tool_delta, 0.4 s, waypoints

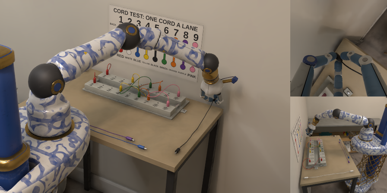R 331 884 1574, 25 86 45, -41 52 -75, 11, tips 0 -14 146, 12 6 145, -12 6 145. Base. Camera 940, 2 49 87, 100 -5 0

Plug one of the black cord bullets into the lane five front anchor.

R482491471494494489492t500516490i476488483m524488483 B500500500
